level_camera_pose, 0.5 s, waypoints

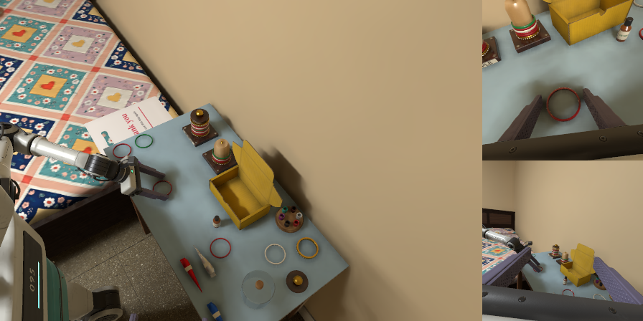R -91 745 131, 4 7 100, 100 0 -4, 128. L -212 1092 649, 65 74 18, 25 1 -97, 83. Base. Camera 1871, 6 81 58, 100 -7 0
R477686283504507600600500496128 L447773412565574518525501403083 B500500500

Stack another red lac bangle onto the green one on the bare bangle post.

L447774412565574518525501403067
